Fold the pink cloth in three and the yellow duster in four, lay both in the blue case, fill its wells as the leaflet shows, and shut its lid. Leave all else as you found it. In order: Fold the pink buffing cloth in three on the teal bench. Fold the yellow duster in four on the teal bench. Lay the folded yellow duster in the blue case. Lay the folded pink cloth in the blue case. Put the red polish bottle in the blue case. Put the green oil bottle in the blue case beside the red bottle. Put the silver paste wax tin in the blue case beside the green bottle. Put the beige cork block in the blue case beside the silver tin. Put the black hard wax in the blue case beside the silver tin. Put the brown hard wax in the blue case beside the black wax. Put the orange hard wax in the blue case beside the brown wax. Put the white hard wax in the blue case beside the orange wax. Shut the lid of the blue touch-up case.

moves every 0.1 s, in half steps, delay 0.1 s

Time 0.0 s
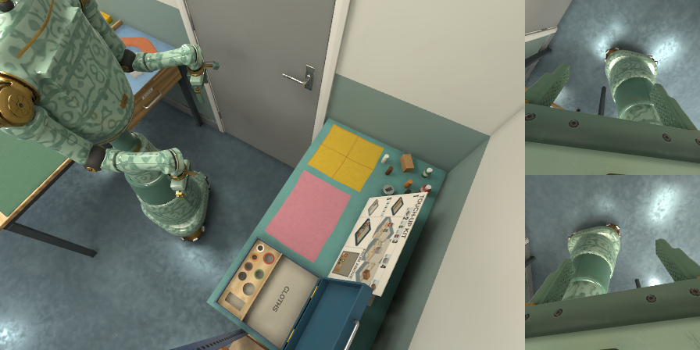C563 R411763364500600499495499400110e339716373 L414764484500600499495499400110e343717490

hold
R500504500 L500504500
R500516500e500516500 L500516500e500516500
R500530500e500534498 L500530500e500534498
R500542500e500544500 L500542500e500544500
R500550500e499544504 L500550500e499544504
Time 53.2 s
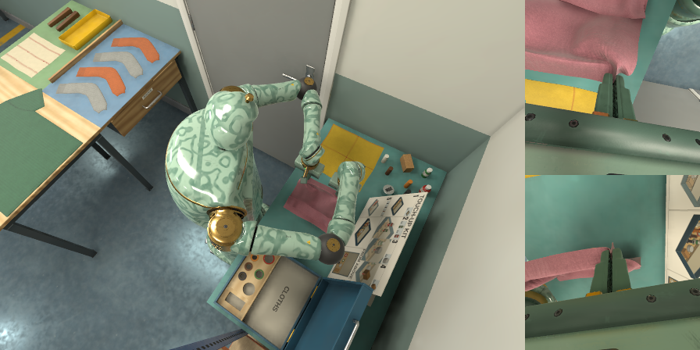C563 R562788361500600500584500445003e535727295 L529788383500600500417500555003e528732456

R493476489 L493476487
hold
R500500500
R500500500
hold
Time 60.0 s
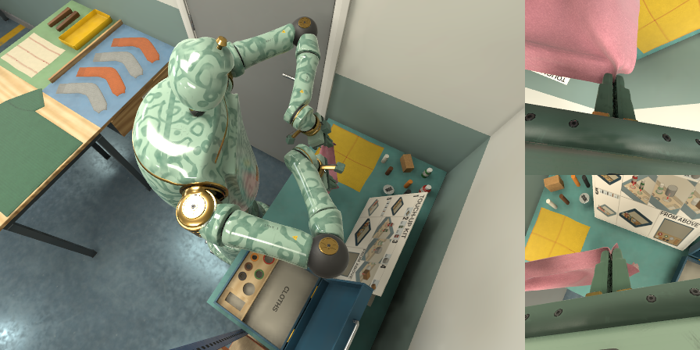C563 R546728348557582500501500400003e523664278 L546729387556583501499500600003e522668457

hold
hold
B500502496
B501507486
B502515473
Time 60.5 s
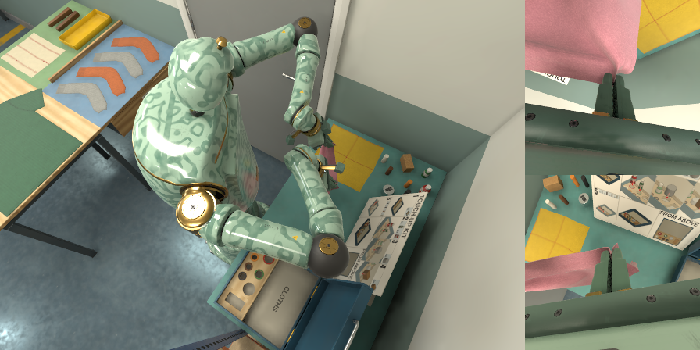C563 R546728347557582500500500400003e523664278 L546729387556583501499500600003e522668457

B503522460
B504528448
B505533439
B505536432
B506538428
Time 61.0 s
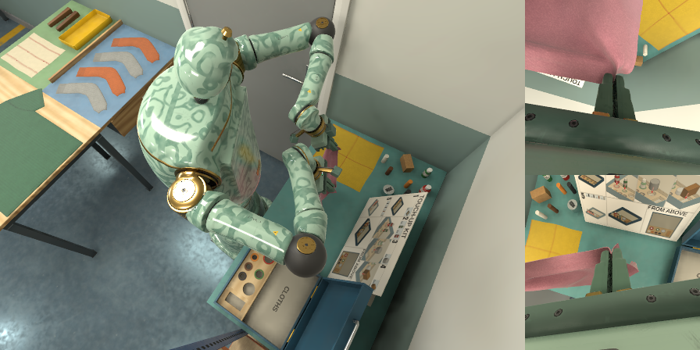C563 R543728344556582491484500401003e510664279 L550729383556583492515500599003e538668456

B507540426
B507539428
B506537431
B505533438
B504528447
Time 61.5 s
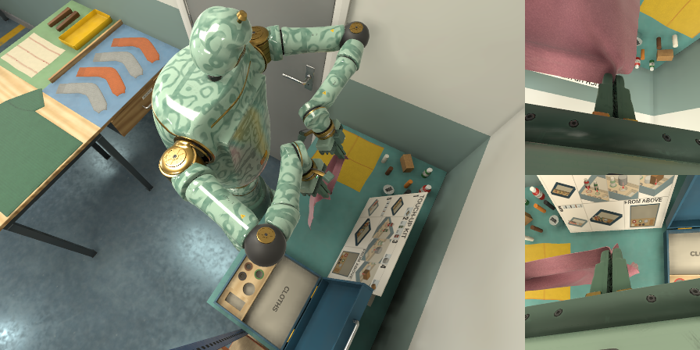C563 R538728338551582476458500409003e488664285 L555729374551583477541500591003e563668447

B503522458
B502516471
B501508485
hold
hold
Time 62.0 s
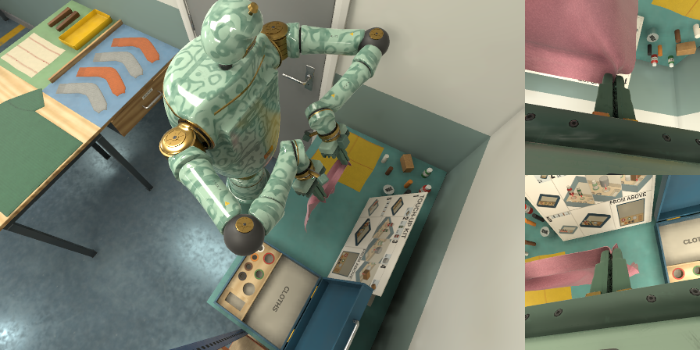C563 R535728336547582469445500416003e478664290 L557729369548583470554500584003e575668440

hold
hold
hold
hold
hold
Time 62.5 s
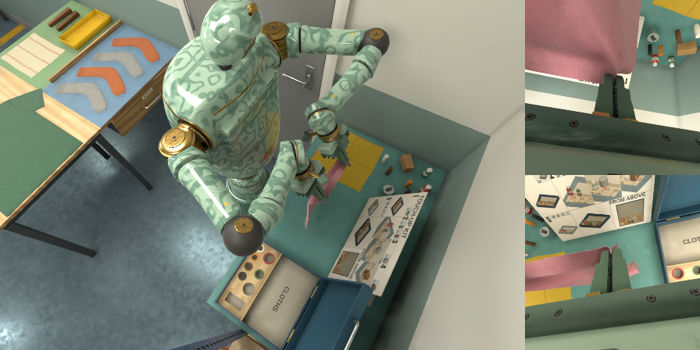C563 R535728336547582469445500416003e478664290 L557729369548583470554500584003e575668440

hold
hold
hold
hold
hold
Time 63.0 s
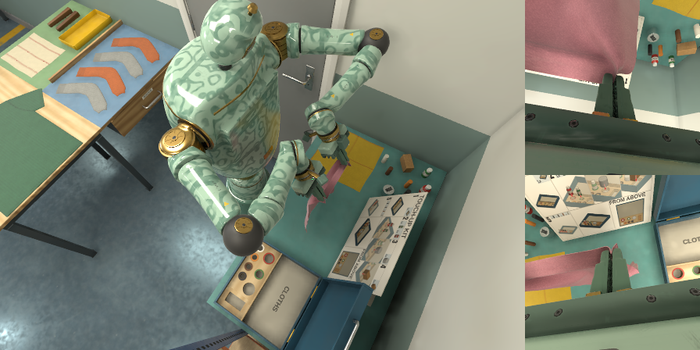C563 R535728336547582469445500416003e478664290 L557729369548583470554500584003e575668440

hold
hold
hold
hold
hold
R498500500 L498500500
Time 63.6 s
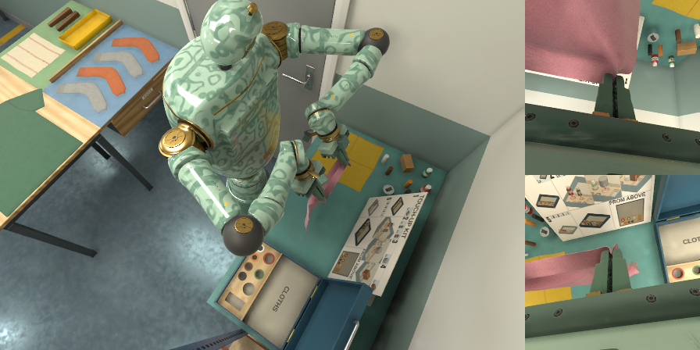C563 R535728336547582469445500416003e478664290 L557729369548583470554500584003e575668440

R489504507 L489504507
R480510513 L480508513
R476512514 L475510516
R476512512 L475510514500502500500
R482510510 L480510511
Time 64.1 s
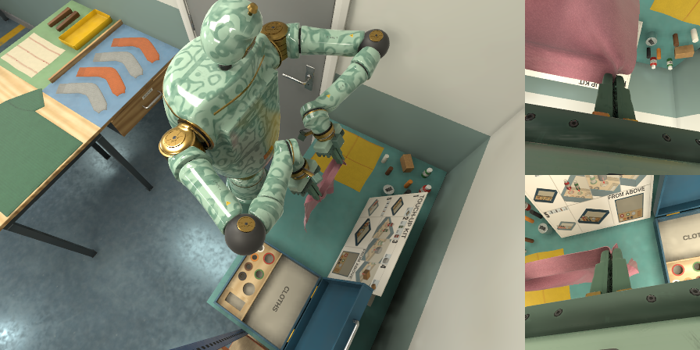C563 R531731338548582469445500416003e479664291 L552731371548583470554500584003e575668439

R486512509500500502500 L488512509
R487512507 L490512509
R489512507 L489512507
R487512507 L487512507
R487512507 L489512507
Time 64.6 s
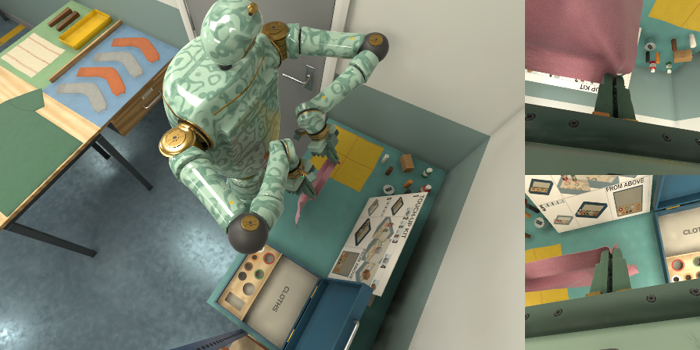C563 R527734340547583469445500416003e480666292 L549734373547583469554500584003e575669438

R493512504 L493512506
R498512500 L497512503
R500510500 L500510500
R500510500 L502510500
R502510500 L504510499
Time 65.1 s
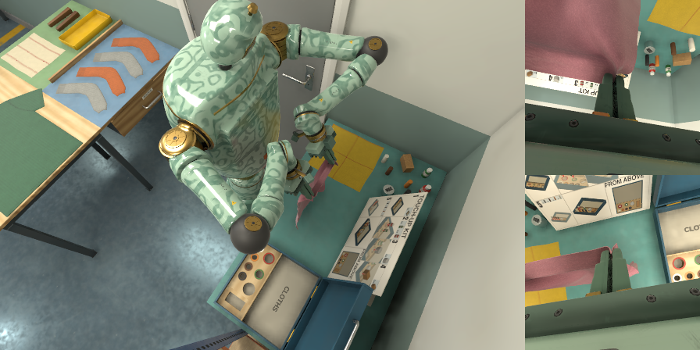C563 R526737341547583469445500416003e481668292 L548737374547583469555500584003e574672437

R505510497 L505512497
R507510496 L507512496
R507510494 L507510496
R510510491 L511508493
R516508488 L516508490
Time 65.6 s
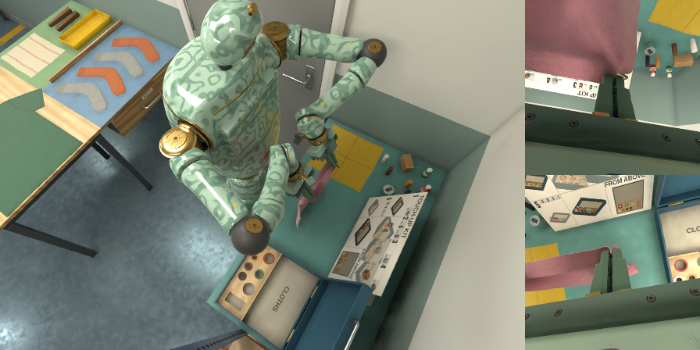C563 R528741340547583469445500416003e481671292 L550741373547583469555500584003e575674437

R518508488 L518508490
R518508488 L518508490
R518508490 L518508488
R518508490 L518508488
R518508488 L518508490
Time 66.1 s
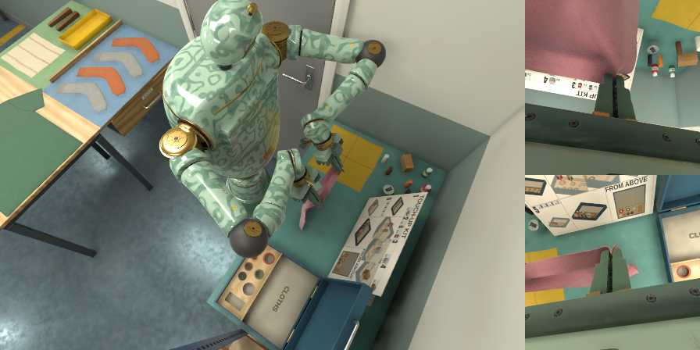C563 R533743336547583469445500416003e480673291 L555743369547583469554500584003e575677438

R518508488 L518508490
R518512490 L518514490
R518518490 L518520490
R518522488 L518522488
R518522488 L518522488
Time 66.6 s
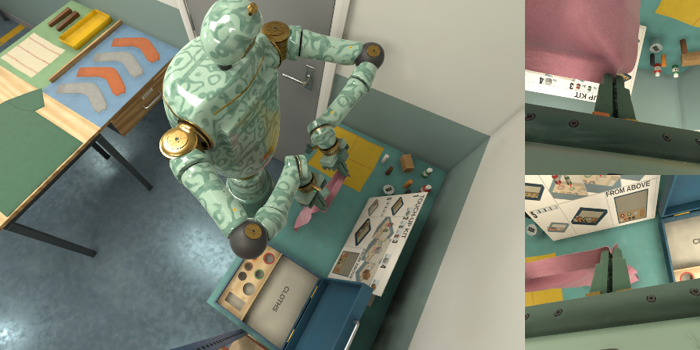C563 R538747333547583469445500416003e480676291 L560747366547583470554500584003e575680439

R518522488 L518520490
R518522490 L518520490
R518520490 L518522490
R518520490 L518522488
R518520488 L518520488
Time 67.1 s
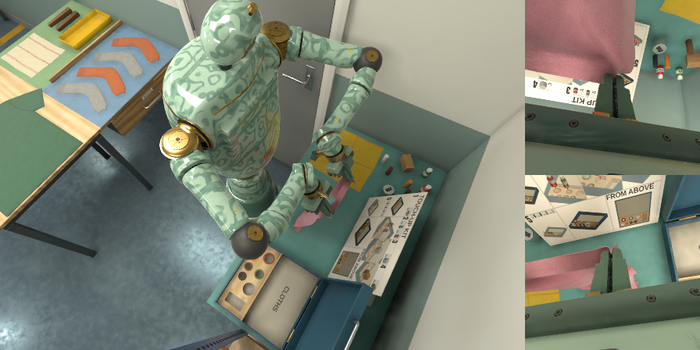C563 R544753330547583469445499416003e480681291 L565754363547583470554500584003e574684439

R518522488 L516520490
R516522488 L516522490
R516520490500500498500 L516522490
R516522490 L518520490
R518522488 L518520490
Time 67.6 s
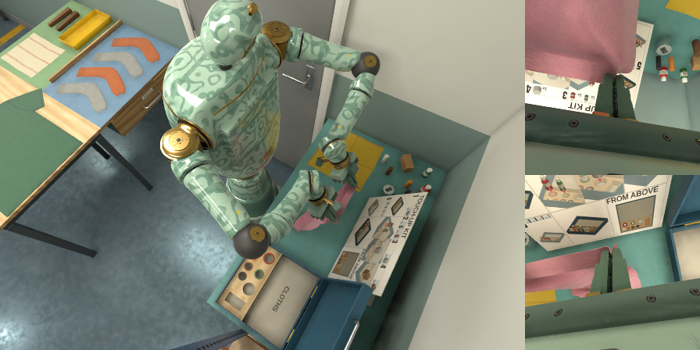C563 R549760326547583469445500416003e480685292 L570760360547583470554500584003e573688438

R518520488 L518522488
R516520490 L516520490
R509512494 L509510494
L502502498
hold
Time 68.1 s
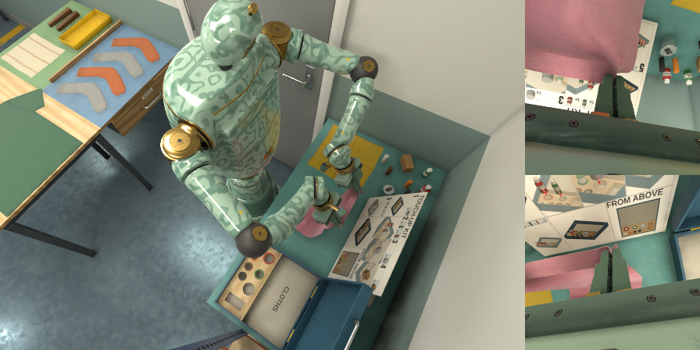C563 R553765324547583469445500416003e481689294 L574764357547583469554500584003e572690436

hold
hold
hold
hold
hold
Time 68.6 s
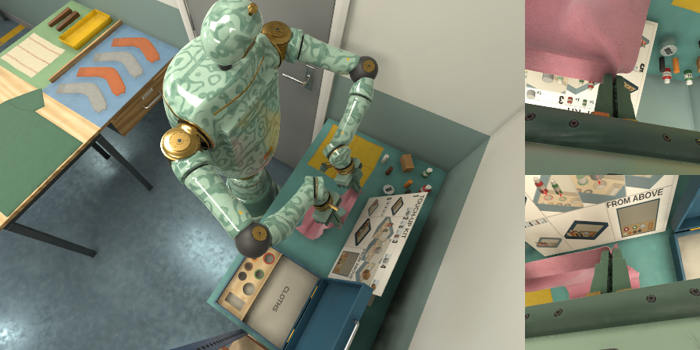C563 R552764324547583469445500416003e481689294 L574764357547583469554500584003e572691436

hold
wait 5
R493506506 L493504506
R488510509e500502500 L488510509
R484512510e500502500 L484514510
R484514510 L484514510
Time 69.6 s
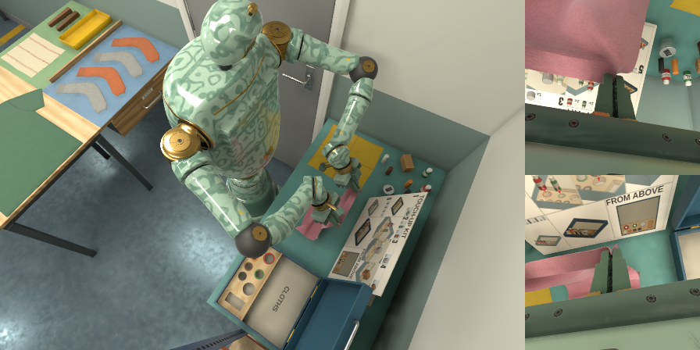C563 R551766325547582469445500416003e481689294 L573766358547583469554500584003e572691437

R484518510 L486516509
R486520509 L486520509
R486520509 L484522510
R484520510 L484520510
R484520510 L484520510
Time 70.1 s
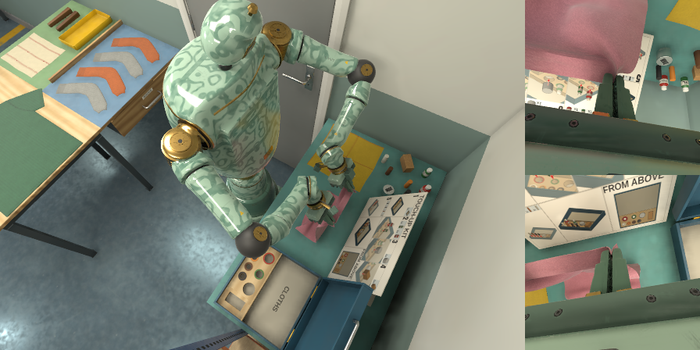C563 R547771327547582469445500416003e481693294 L569771360547583469554500584003e571695437

R484520510 L484520510
R484522510 L484522510
R486522509 L486522509
R486520509 L486522511
R484520510 L486520511
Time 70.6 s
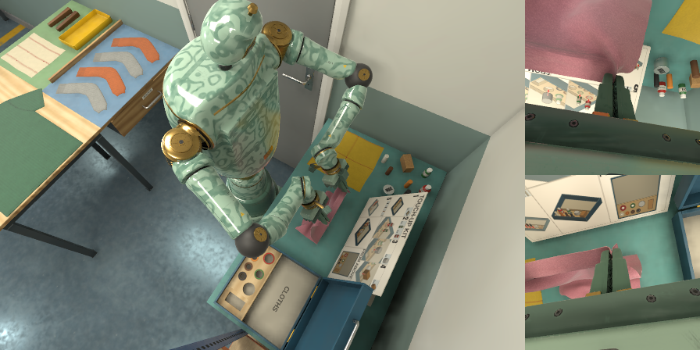C563 R543777330547582469445500416003e480697295 L565777363547583469554500584003e570699437

R486520509 L486520509
R486520509e499510504 L486520509
R486520509e499510504 L486520509
R486520509e497512503 L486520509
R486522509e497514505 L486520509
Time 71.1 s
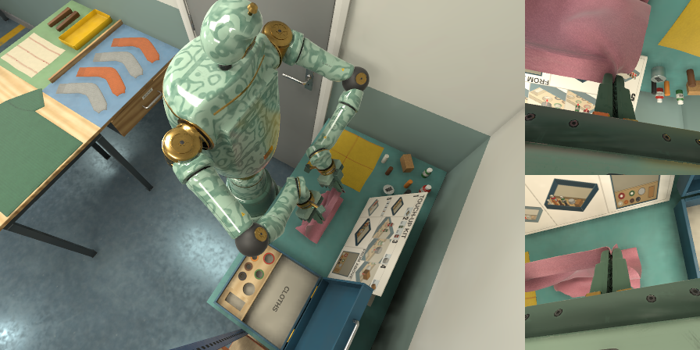C563 R539782332547582469446500416003e479701297 L561782365547583469554500584003e568704438

R485520507 L486520509
R485520507 L486522509
R486520509 L485520507
R486520509 L486520509
R486520509 L488518509
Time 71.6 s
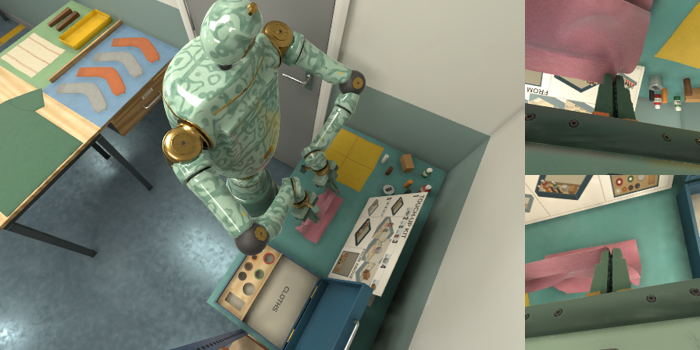C563 R536788335547582469445500416003e478706299 L557788368547583469554500584003e566708438

L493512506
R496502501 L497504503
R498500500
hold
hold
R495504503 L495504503
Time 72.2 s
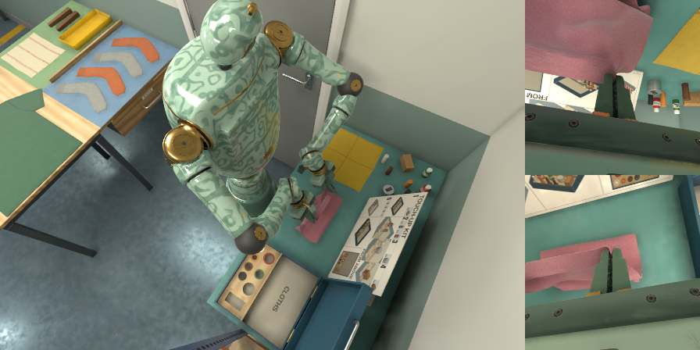C563 R534791336547582469446500416003e478708299 L555791369547583469554500584003e565710438

R489508507 L489508507
R487510507 L486510509
R488510509 L486510509
R486510509 L488510509
R487510507 L489510507
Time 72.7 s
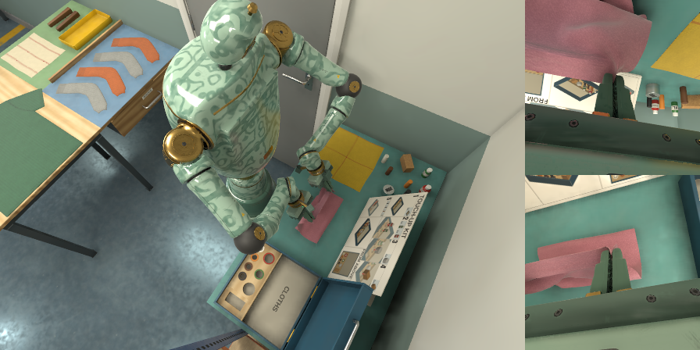C563 R532793338547582469446500416003e477710300 L553793371547583469554500584003e564712438

R498510500503500503500e504498501 L498510500500500502500
R509512494503500505500e511492502 L509512496503500503500
R512514491503500505500e509492502 L513514493503500505500
R513514493503500505500 L514514491503500505500
R513514493503500505500 L513516493506500507500
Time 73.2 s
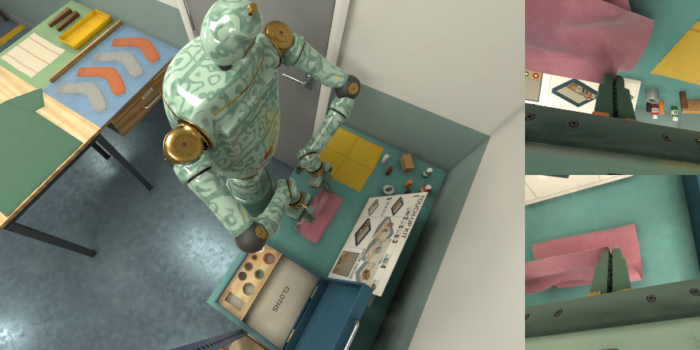C563 R532797337545584471446500416003e478710301 L553797370545584471554500584003e564713438

R510516491506500507500 L511518493506500507500
R510518491506500507500 L511518493504500507500
R511518493504500507500 L511518493504500507500
R511518495504500507500 L511518493506500507500
R511518493506500507500 L511518493506500507500
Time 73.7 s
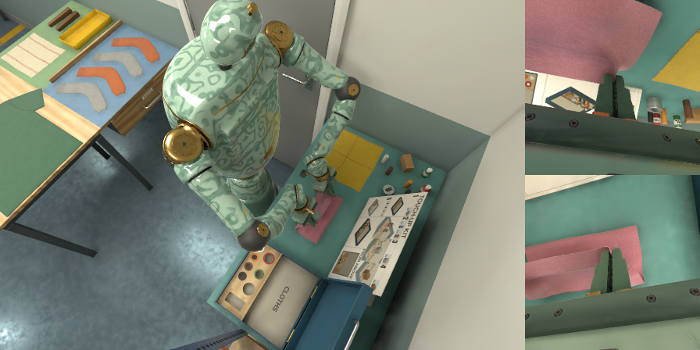C563 R535802335539588474446500416003e479710302 L557802368540588474554500584003e563712435

R510518491506500507500 L511516493504500507500
R510518491504500507500 L511518493504500507500
R509520494504500509500 L511520493506500509500
R509522494507500511500e515498513 L509522496507500511500
R509522494507500511500 L509520496507500511500
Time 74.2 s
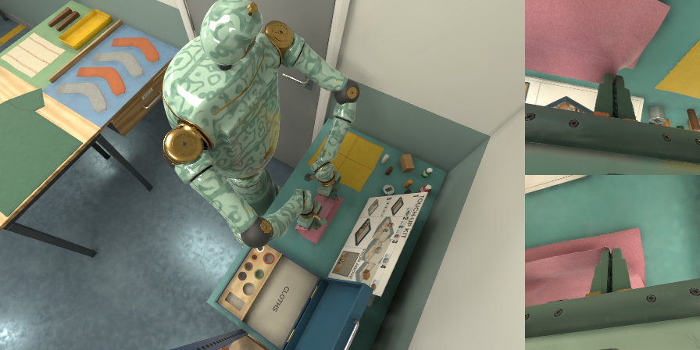C563 R538807333533592478446500416003e482711305 L560807366533592479554500584003e562713432

R511520493507500511500 L509522494507500511500
R509520494507500511500 L511522493509502510500
R509520494509500510500 L509520496509502510500
R507522496509500510500 L507520496507500511500
R505522497507500513500 L505522497507498513500
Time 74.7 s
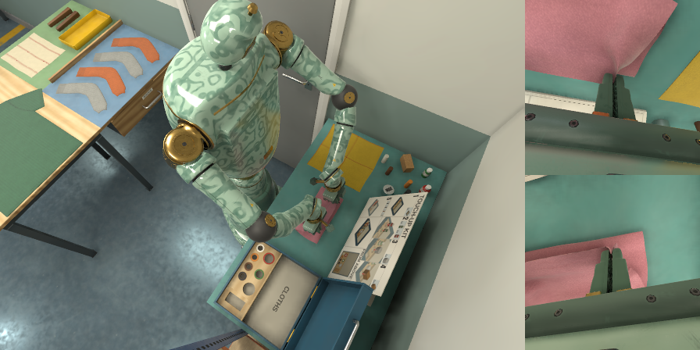C563 R541814331523596485446500416003e485712309 L562814365523596486555499584003e560714427

R503522497507500513500 L504522499509500512500
R502520498509500510500 L502520500509500512500e482508477
R500512500506500507500 L500512500
L500502500500500502500
hold
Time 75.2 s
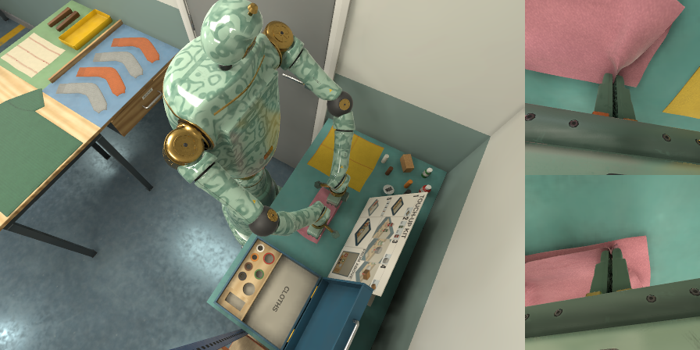C563 R542819331513599492446500416003e486715314 L563819364513599492554500584003e555716422

hold
R500490498497500497500 L500490500499500496500
R500482498497500495500e503480485 L502482500497500495500
R500478498497500495500 L502478502497500495500
R500480498497500495500 L503480503497500495500
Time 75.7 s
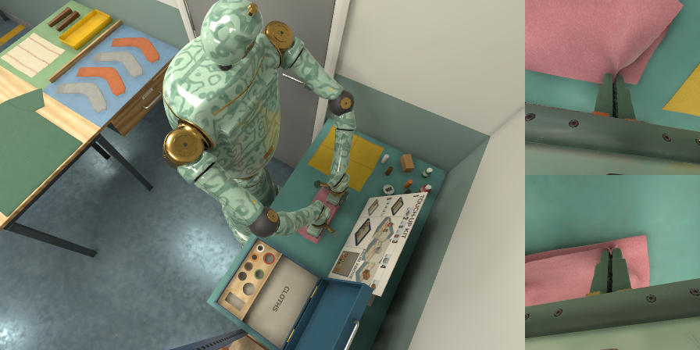C563 R542817331515599491446500416003e486713313 L563817364515599491554500584003e557715423

R500488498 L502488502
R498496498 L500496502
hold
hold
R500498498498502500540 L500498502500500500540
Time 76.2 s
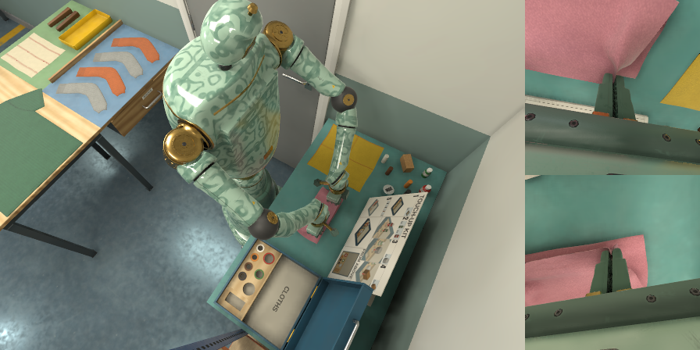C563 R542815330517598490446501416003e486711311 L564814364517598489554500584003e559713425

R498494498498502502540 L500494502500500500540
R496480501501500504539 L498482502502500502540
R495468505503498503500 L495468503503500505514
R495464503503500505500 L493462504503500505500
R493462506503500505500 L491462504503500505500
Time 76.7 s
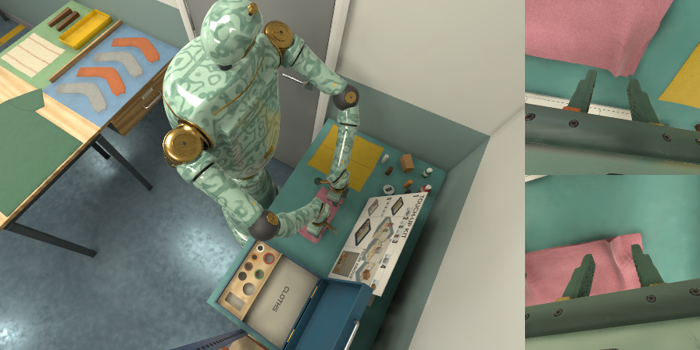C563 R541811330515598490446500416050e486709308 L564811364515598490554500584043e561710426

R489454507503500505500 L489456507503500505500
R484448510504500507500e500458475 L486448509504500507500
R484444510506500507500e501456477 L484444510506500507500
R484446510503500505500 L484446510505500505500
R489466507 L489466507
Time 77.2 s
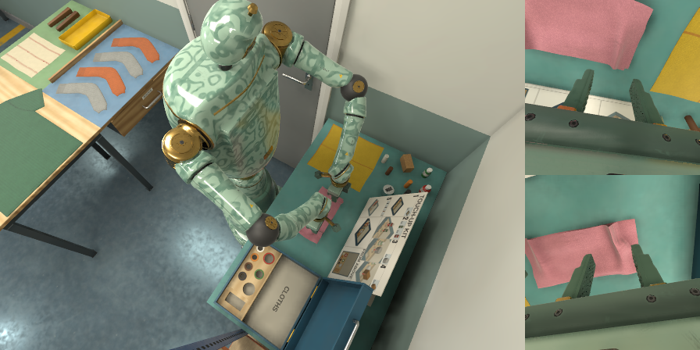C563 R538798332510599494446500416050e486699302 L560798366510599494555500584050e566702429

R497490503500500502500 L495490503500500502500
L500500500
R500500500
hold
L497498497500498500500
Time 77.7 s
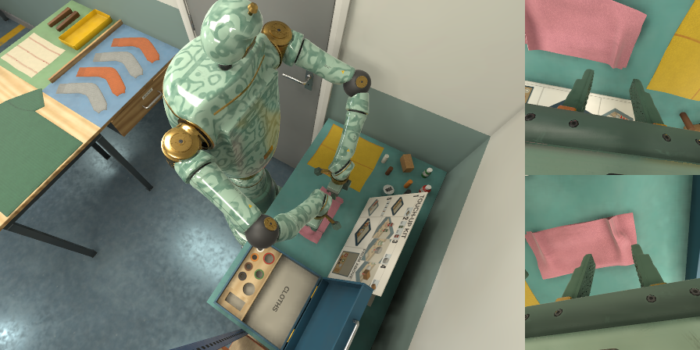C563 R537794333508599494446500416050e486696301 L559794367508600495554500584050e568699430

L498494490498494498500
L499490480494486499500
L501484467491478498500e496504493
L500478455487472499500e492512492
L500472447485464499500e490514490
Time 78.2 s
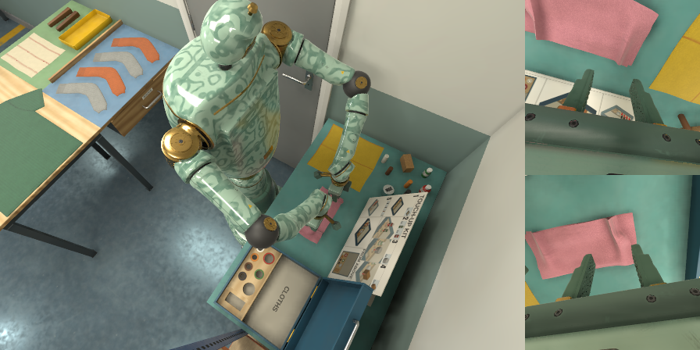C563 R537794333508599494446500416050e486696301 L559792363510599492545503589050e567699428

L505466441482456500500e489514488
L506462437480450503500e487520487
L509456432476442503500e486518485
L513452433475434506500e484520483
L518446434474426510500e480524484
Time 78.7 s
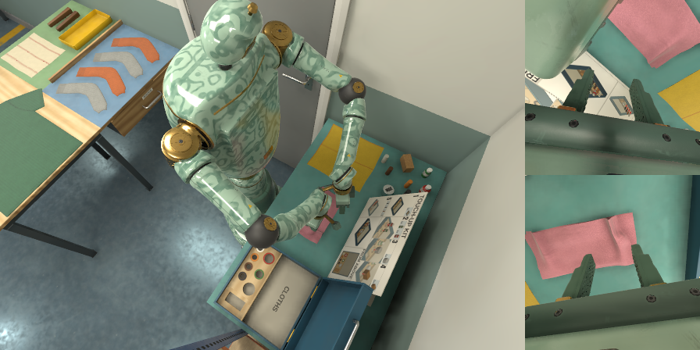C563 R537794333508599494446500416050e486696301 L561782346514597480503520598050e564704425

L523446441472420513500e478526485
L530448450471414515500e478526485
L536450459472408519500e478526486
L540456470472404523500e476526485
L545464483473402525500e475526489
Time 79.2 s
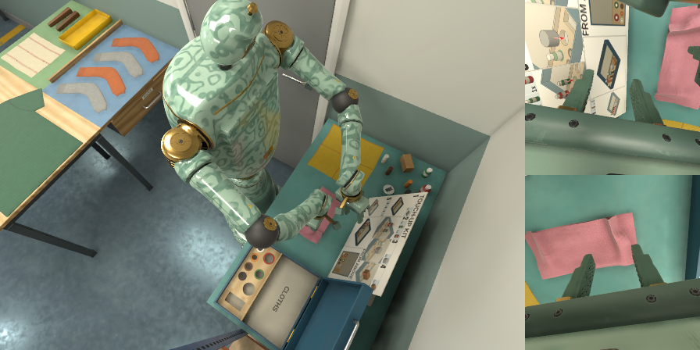C563 R537794333508599494446500416050e486696301 L568768331521593470431536563050e558710420

L549472497473398527500e475526489
L547484510476398528500e475526491
L546496522478396530500e473526492
L542508531482398531500e473526492
L536518541487400532500e473524492
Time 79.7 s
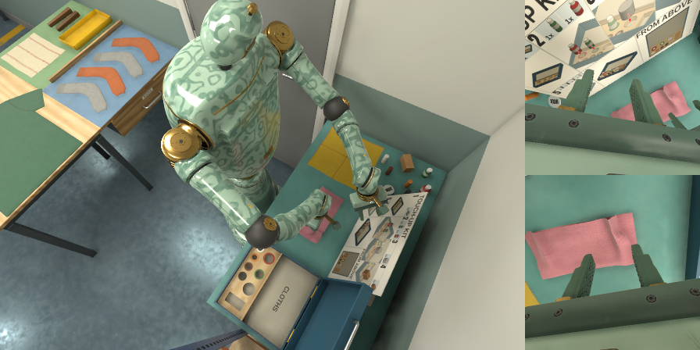C563 R537794333508599494446500416050e486696301 L581762331525593472406516470050e551717417

L529526547490404529500e474522494
L520534551494408528500e476520495
L513540555498412527500e476520495
L504542554501420524500e477520497
L498544552503426522500e479518499
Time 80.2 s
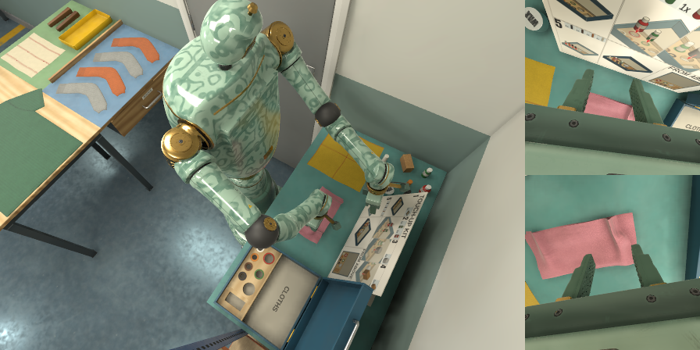C563 R537794333508599494446500416050e486696301 L588770344517597485465492407050e544723416

L493542549506434519500e481514498
L491536543507444515500e483512498
L488532538507454513500e485510499
L489526531505464511500e488508501
L491520525504472509500e492506500
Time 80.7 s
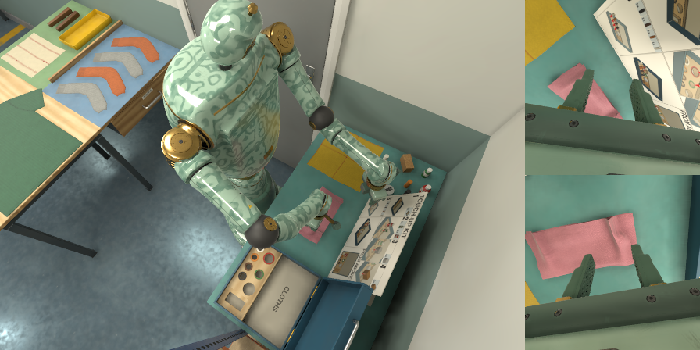C563 R537794333508599494446500416050e486696301 L587781357504600497524496403050e539727415

L491514514503482505500
L495506507502492502500
hold
hold
hold
hold
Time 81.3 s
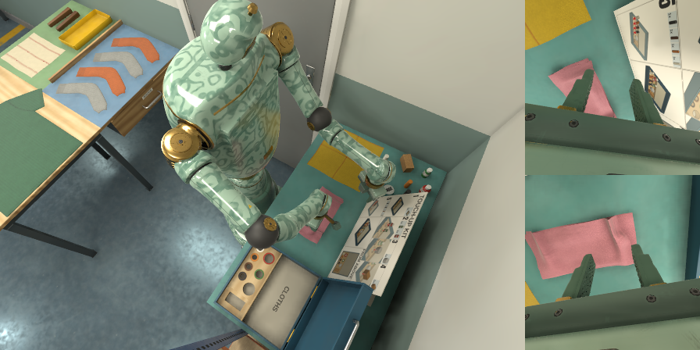C563 R537794333508599494446500416050e486696301 L585785360500600500538500408050e538728416

R500500502
R504498509500492500500
R512492524500480500500e500516508
R519488537500468500500e496532511
R525484546498458500500e496544519
R529478547498450500500e495550524
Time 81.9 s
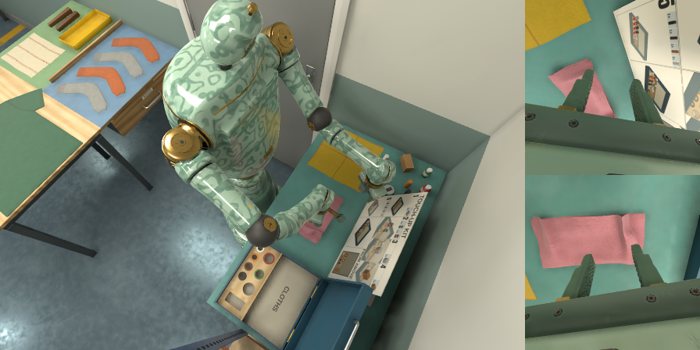C563 R540792339509600496462499408050e486700303 L585785360500600500538500408050e538728416

R530474542498446500500e490556527
R526474531498444502500e486560530
R518476516499446504500e484556530
R511482504499450506500e482554531
R503488493499456506500e482548529
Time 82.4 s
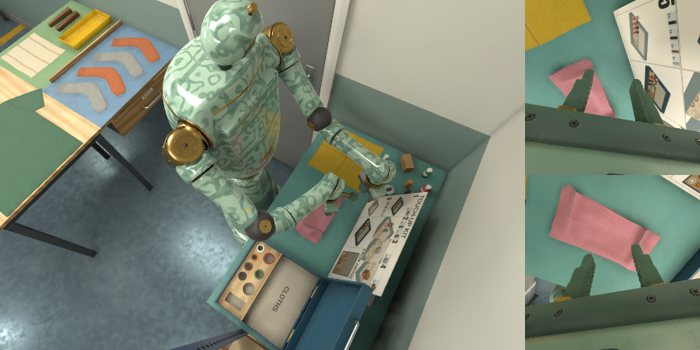C563 R547785347506600499512498401050e484714310 L585785360500600500538500408050e538728416

R497494486499464506500e481540525
R494498485499474506500e486530520
R493500489499482504500e491520512
Re495510505
R498498500500498500500
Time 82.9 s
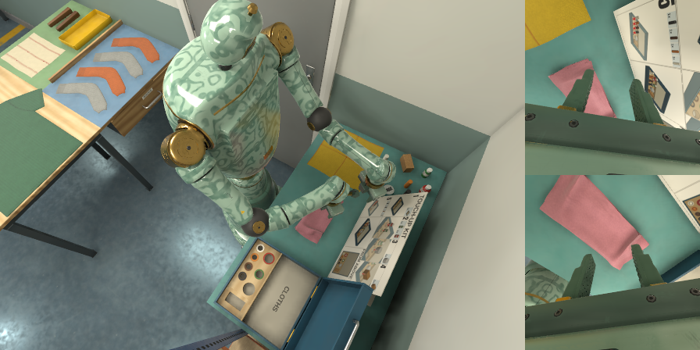C563 R546784344500600500538500408050e479724316 L585785360500600500538500408050e538728416

R498500500
hold
hold
R500504500 L498504500
R500516500e502516500 L498516500e502516498
R498534502e503532497 L500534500e502534498
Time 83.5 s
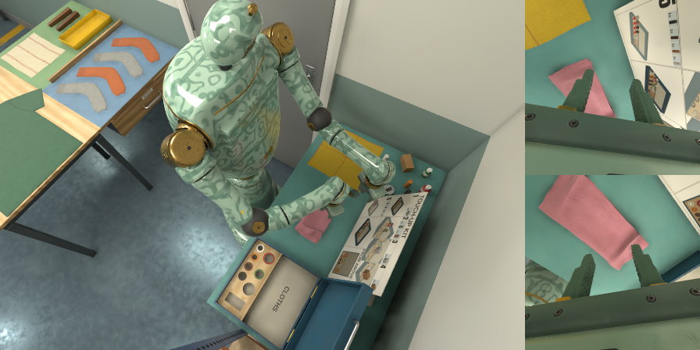C563 R546785344500600500538500408050e479725316 L585785360500600500538500408050e538729416

R498546500e503542497 L500548500e502544500
R500546500e503542497 L500546500e502544500
R500544500e503540497 L500542500500500500500e502544500
R500540500e505538493 L500538500e502544498
R500536500e504538491 L500536500e500546498
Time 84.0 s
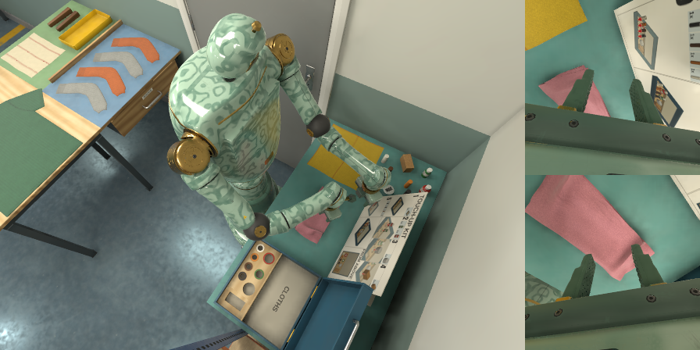C563 R546798344500600500538500408050e480735316 L585798360500600500538500408050e538739416

R500526500e506536488 L498528500e498548498
Re506520488 L498512500e498534498
hold
hold
hold
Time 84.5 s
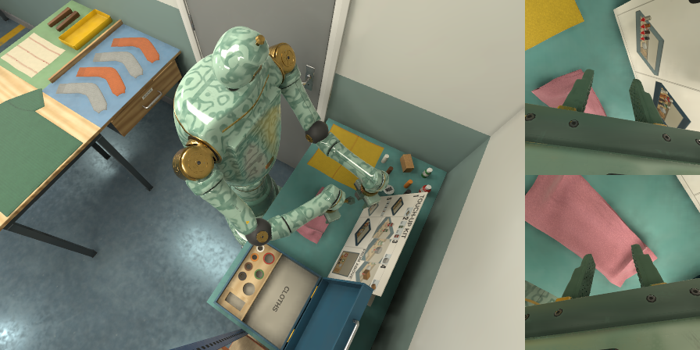C563 R546802344500600500538500408050e481742313 L585802360500600500538500408050e538749415

hold
R500502500
B500500506
B500501518
B500502531
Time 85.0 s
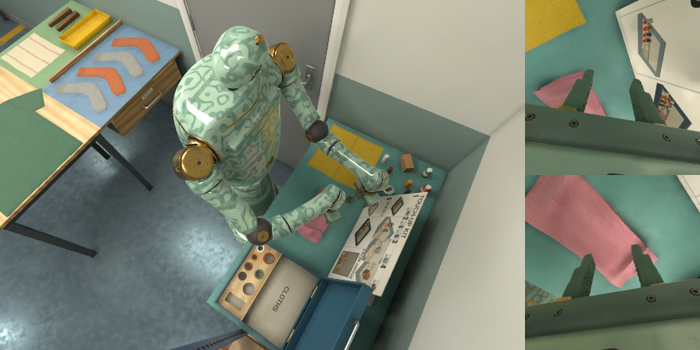C563 R547803345500600500539500408050e481742313 L586802362500600500539500408050e538749416

B501502543
B501503554
B501504563
B500504569
B500504573
